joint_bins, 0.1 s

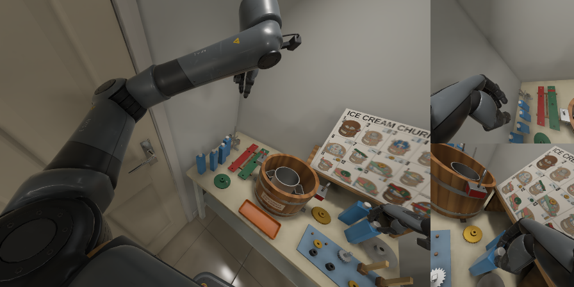R joints 5 81 -24 102 80 -36 -5, 539 -442 165, 0 0 -100, 94 35 0, 15, tips 17 30 123, 25 61 125, 6 60 125, -13 41 66. L joints 84 54 -51 105 61 -107 81, 615 129 542, 2 1 -100, -92 -39 -2, 17, tips 16 -30 123, 25 -64 125, 6 -64 124, -13 -40 67. Torso joints 721. Base. Camera 127 33 742, 68 29 -67, 39 -92 0

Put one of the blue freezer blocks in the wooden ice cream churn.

128 128 128 128 128 128 128 0 128 128 128 128 128 128 128 128 128 128 128 128 128 128 128 128 128 128 128 47 128 128 128 128 128 128 128 128 128 128 128 128 128 128 128 128
